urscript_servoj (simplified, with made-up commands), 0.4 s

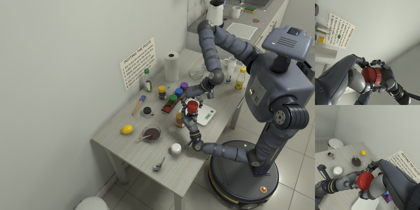R joints 124 13 -105 113 85 -87 115, 458 2 1078, -1 0 -100, 95 -30 -1, 68, tips 15 5 124, 23 88 125, 6 89 125, -10 40 66, -21 39 60. L joints 10 2 -21 86 148 -63 30, 461 2 1045, -28 -25 93, -67 74 0, 42, tips 13 -17 124, 25 -72 125, 6 -74 126, -10 -43 56, -22 -42 51. Torso joints 678. Base. Camera 644 791 1957, 0 -68 -73, -99 8 -7
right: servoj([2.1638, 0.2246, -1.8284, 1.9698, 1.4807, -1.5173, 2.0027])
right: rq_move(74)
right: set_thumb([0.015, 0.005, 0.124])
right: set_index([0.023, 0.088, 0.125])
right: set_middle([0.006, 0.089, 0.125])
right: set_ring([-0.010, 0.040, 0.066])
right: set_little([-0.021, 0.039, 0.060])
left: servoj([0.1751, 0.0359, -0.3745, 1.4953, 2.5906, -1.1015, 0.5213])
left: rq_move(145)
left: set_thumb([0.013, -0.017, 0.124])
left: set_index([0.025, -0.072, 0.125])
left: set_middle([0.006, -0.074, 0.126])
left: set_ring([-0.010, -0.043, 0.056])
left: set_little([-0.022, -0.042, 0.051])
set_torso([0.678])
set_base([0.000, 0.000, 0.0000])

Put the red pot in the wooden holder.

right: servoj([2.0582, 0.5078, -1.7692, 2.0793, 1.3830, -1.0916, 1.1442])
right: set_ring([-0.010, 0.040, 0.065])
left: servoj([0.1759, 0.0349, -0.3742, 1.4916, 2.5914, -1.1037, 0.5203])
left: rq_move(186)
left: set_thumb([0.020, -0.053, 0.113])
left: set_index([0.023, -0.056, 0.121])
left: set_middle([0.006, -0.055, 0.118])
left: set_little([-0.021, -0.041, 0.051])
set_base([0.000, 0.000, -0.0001])
